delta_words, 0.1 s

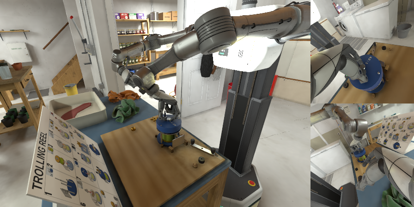R -97 287 902, 82 57 -5, -6 0 -100, 21, tips 15 24 122, 17 77 124, 7 47 80, -11 43 71. L 48 375 601, 3 98 -17, -100 4 3, 7, tips 17 -34 122, 19 -66 124, 7 -48 68, -11 -46 60. Base. Camera 498, -2 43 90, 100 4 0

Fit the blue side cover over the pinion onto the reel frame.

R right 0t500500500i500500500m500500500r500501500 L down 6 tipaway 0 close 7t502489496i502511495m500500500r500501501 B500500500
